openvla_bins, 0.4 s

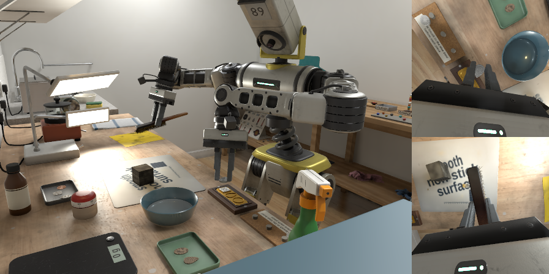R -181 -56 1185, -24 96 11, -59 -24 77, 24. L 46 102 843, -7 100 -5, -98 -6 20, 21. Base. Camera 1324, 0 -96 -29

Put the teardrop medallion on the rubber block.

128 128 128 128 128 128 0 87 119 157 129 181 144 0 128 128 128
